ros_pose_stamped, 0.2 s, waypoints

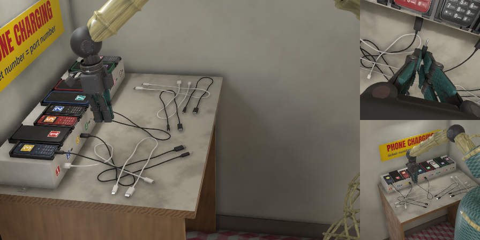R 900 -280 102, -8 4 -100, -35 -94 -1, 8. Base. Camera 825 930 802, -11 -85 -52, -99 15 -4
pose: {position: {x: 0.8996, y: -0.2802, z: 0.1020}, orientation: {x: -0.983, y: 0.175, z: 0.044, w: 0.014}}
gripper: {position: 0.0077}
base: {forward: 0.0000, left: 0.0000, turn_left: 0.000}

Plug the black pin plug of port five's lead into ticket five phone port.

pose: {position: {x: 0.9167, y: -0.2591, z: 0.1056}, orientation: {x: -0.986, y: 0.162, z: 0.047, w: 0.010}}
gripper: {position: 0.0000}
